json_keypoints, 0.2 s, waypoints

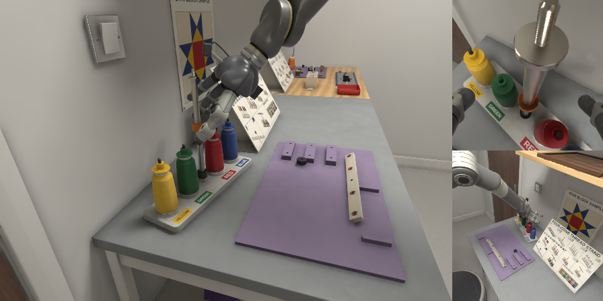R 791 -46 181, 59 33 -73, 49 -87 1, 129, tips 0 -78 176, 30 125 157, 0 74 178, -30 120 161. Base. Camera 511 503 404, 33 -83 -44, -94 -35 -4
{"arm": {"points": [719.6, -85.1, 268.7, 754.6, 19.1, 180.2, 827.3, -110.4, 181.1], "thumb": [0.0, -77.5, 176.1], "index": [30.3, 124.7, 156.6], "middle": [0.0, 74.3, 177.9], "ring": [-30.3, 119.7, 161.4]}, "base": [0.0, 0.0, 0.000]}

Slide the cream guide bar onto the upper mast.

{"arm": {"points": [703.7, -107.6, 273.3, 728.4, -6.0, 184.5, 808.0, -112.4, 184.3], "thumb": [0.0, -71.5, 176.1], "index": [30.3, 124.1, 156.8], "middle": [0.0, 62.3, 177.9], "ring": [-30.3, 124.6, 156.6]}}
